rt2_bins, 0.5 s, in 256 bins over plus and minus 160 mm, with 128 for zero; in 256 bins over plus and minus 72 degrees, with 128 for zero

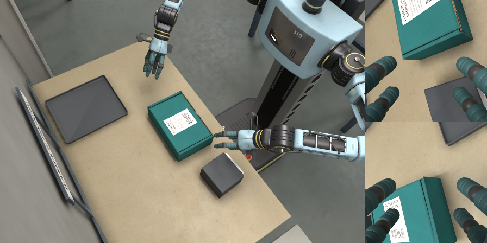R 569 -230 180, 59 38 -72, -26 -75 -60, 60, tips 18 -38 131, 19 39 131, -19 39 131, -19 -38 131. L 509 169 181, 38 -58 -72, -76 26 -60, 59, tips 18 38 131, 19 -37 131, -19 -38 131, -19 38 131. Base. Camera 923 434 1133, -31 -38 -87, -83 56 5

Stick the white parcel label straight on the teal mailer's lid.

0 128 128 128 128 128 128 118 128 128 128 128 128 128 128 128 128 128 128 128 128 128 128 128 128 128 119 128 128 128 128 128 128 128 128 128 128 128 128 128 128 128
